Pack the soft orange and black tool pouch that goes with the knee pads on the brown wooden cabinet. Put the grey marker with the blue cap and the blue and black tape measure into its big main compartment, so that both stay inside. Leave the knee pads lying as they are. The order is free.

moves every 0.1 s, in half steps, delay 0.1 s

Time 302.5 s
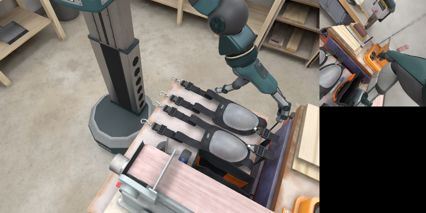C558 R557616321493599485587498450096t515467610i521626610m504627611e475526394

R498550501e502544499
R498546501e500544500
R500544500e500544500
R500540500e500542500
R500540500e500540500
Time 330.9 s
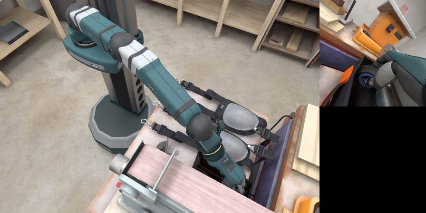C558 R557677287516597482562476425026t514526624i520568625m504568625e471621382

R487546520498482522500t505532487i501479493
R487546520498482522500
R487546520500482522500t505534487i500478492m501488496
R487548520500482522500
R487546520500482522500
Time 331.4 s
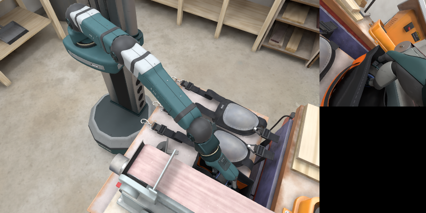C558 R553690292499598483576490436026t514526624i522567625m504568625e472625382

R488536518500484517500
R492524512501490513500
R494512507500494506500
hold
R499498503500500500500
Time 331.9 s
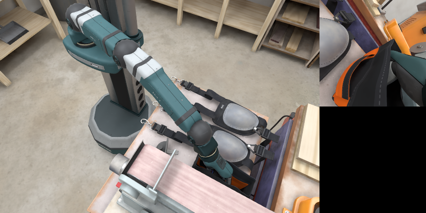C558 R551698295488598482584500446026t514526624i522567625m505568625e473628382

hold
R500498500
Rt504529490i498481494m499490497
R500500500t502514496i499493498m499498499
Rt501497500i499505500m499506500
